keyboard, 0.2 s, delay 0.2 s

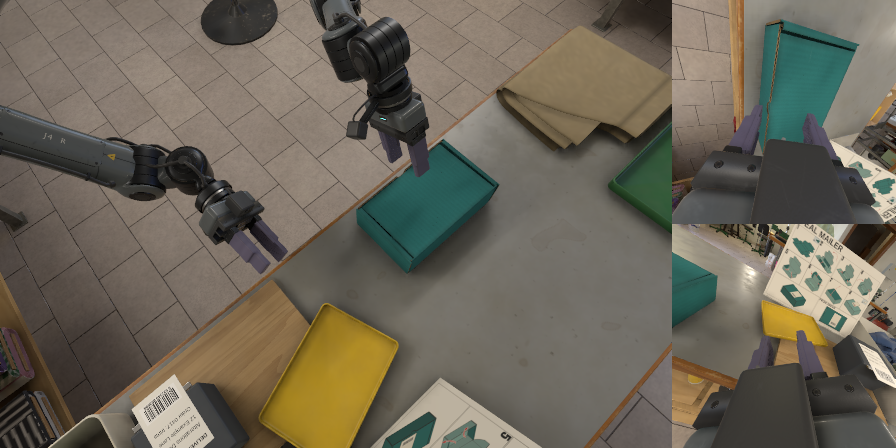R -149 618 217, 68 21 -70, -48 -60 -64, 36. L 91 610 394, 26 91 -31, 59 -41 -70, 60. Base. Camera 722, -6 91 41, 100 6 0

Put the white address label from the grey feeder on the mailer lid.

R> a30 f1 s26 k6 j5
